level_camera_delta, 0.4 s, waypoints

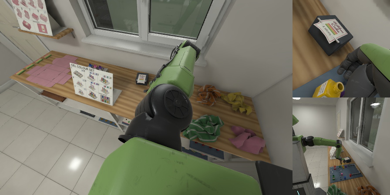R 57 701 554, 10 99 8, -16 -6 99, 51, tips 15 14 125, 23 80 125, 6 80 126, -10 40 66. Base. Head -72 56. Camera 1541, 0 83 56, 100 0 0

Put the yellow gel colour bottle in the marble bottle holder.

R501526501491494509490t500508499i500497500m500497499r500500500 B500500501
